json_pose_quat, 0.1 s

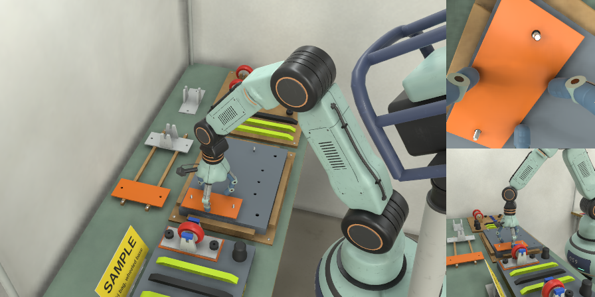R 351 -219 48, 0 0 -100, -22 -98 0, 70, tips 0 -53 146, 30 21 145, -33 21 146. Base. Camera 271 689 1074, 4 -73 -68, -100 -7 1
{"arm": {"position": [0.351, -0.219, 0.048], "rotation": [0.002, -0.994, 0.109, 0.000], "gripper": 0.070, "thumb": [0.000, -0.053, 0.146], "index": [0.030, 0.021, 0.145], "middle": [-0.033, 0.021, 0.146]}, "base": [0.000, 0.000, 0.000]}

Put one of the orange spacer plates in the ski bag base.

{"arm": {"position": [0.352, -0.219, 0.044], "rotation": [0.002, -0.994, 0.109, -0.001], "gripper": 0.056, "thumb": [0.000, -0.046, 0.146], "index": [0.028, 0.016, 0.144], "middle": [-0.032, 0.018, 0.145]}}
